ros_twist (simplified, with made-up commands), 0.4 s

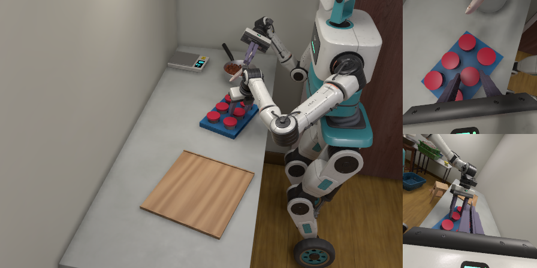R 401 -80 225, 23 94 -24, 91 -12 39, 3. L 421 60 57, 16 -39 -91, -92 -39 0, 57. Base. Camera 422 1508 1091, 9 -77 -63, -99 -12 1

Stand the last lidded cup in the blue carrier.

right_twist: {linear: {x: 0.000, y: 0.000, z: 0.000}, angular: {x: 0.00, y: 0.00, z: 0.00}}
right_gripper: {position: 0.000}
left_twist: {linear: {x: 0.000, y: 0.000, z: 0.000}, angular: {x: 0.00, y: 0.00, z: 0.00}}
left_gripper: {position: 0.068}
cmd_vel: {linear: {x: 0.000, y: 0.000}, angular: {z: 0.000}}
